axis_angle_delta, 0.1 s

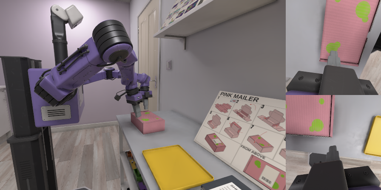R 423 -112 129, 24 2 -97, 32 -95 6, 0. L 544 97 106, 1 -17 -99, -100 -6 0, 0. Base. Camera 212 -817 362, 32 93 -16, 95 -32 0

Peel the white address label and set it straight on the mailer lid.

right position: 0.4 -5.8 0.7; rotation: -0.25 -0.03 0.97 11.6; gripper: 0.0
left position: 0.9 0.6 1.0; rotation: 0.86 0.08 0.51 1.5
base: 0.0 0.0 0.0
